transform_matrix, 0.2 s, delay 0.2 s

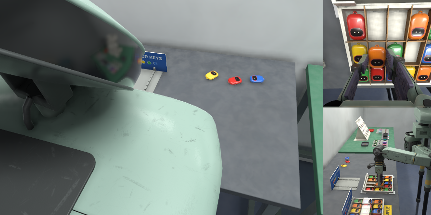R 481 264 46, 0 0 -100, -1 -100 0, 39. Base. Camera 28 -192 736, 60 27 -75, 31 -95 -9
matrix: 1.000 -0.014 0.002 0.481 -0.014 -1.000 0.000 0.264 0.002 0.000 -1.000 0.046; gripper: 0.039
base: 0.000 0.000 0.000

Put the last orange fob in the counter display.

matrix: 1.000 -0.014 0.002 0.481 -0.014 -1.000 -0.001 0.264 0.002 0.001 -1.000 0.039; gripper: 0.033
